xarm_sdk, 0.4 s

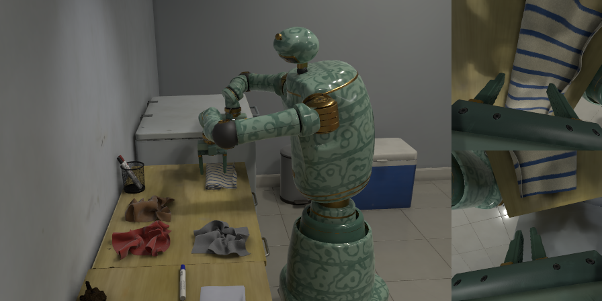R 377 -221 835, 0 -1 -100, 100 -1 0, 14. L 470 -33 784, -1 0 -100, -100 1 1, 78. Base. Camera 491 1752 1482, -4 -94 -33, -100 5 -3
right.set_servo_cartesian([377.2, -220.9, 834.8, -179.8, 0.4, 89.3])
right.set_gripper_position(109)
left.set_servo_cartesian([470.4, -33.3, 784.2, 179.2, -0.1, -90.3])
left.set_gripper_position(605)
base.move(0.0, 0.0, 0.0)

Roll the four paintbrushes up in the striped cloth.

right.set_servo_cartesian([377.2, -220.8, 834.9, -179.8, 0.4, 89.3])
left.set_servo_cartesian([470.9, -34.0, 770.4, 179.3, -0.1, -90.3])
